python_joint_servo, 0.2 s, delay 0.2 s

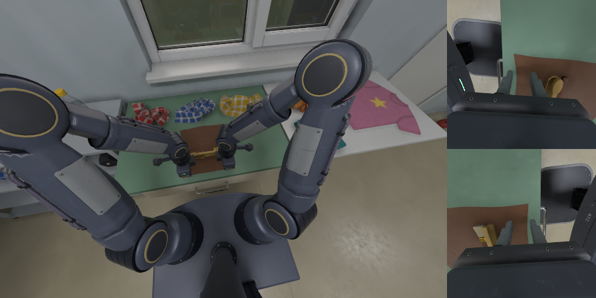R joints -22 34 6 129 -40 34 -26, 314 -76 793, 0 0 -100, -100 0 0, 35. L joints -20 31 3 131 -39 33 -32, 312 99 794, 0 -1 -100, 100 0 0, 36. Torso joints 435. Base. Head -10 60. Camera 37 -12 1432, 49 -9 -87, -18 -98 0
right.servo_j([-0.377, 0.586, 0.110, 2.244, -0.706, 0.597, -0.449])
right.gripper.move(0.035)
left.servo_j([-0.343, 0.539, 0.061, 2.279, -0.678, 0.572, -0.556])
left.gripper.move(0.036)
torso.move(0.435)
base.move(0.000, 0.000, 0.000)
head.move(-0.178, 1.051)

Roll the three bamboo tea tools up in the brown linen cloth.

right.servo_j([-0.391, 0.640, 0.069, 2.250, -0.757, 0.535, -0.408])
left.servo_j([-0.355, 0.596, 0.022, 2.281, -0.726, 0.512, -0.519])
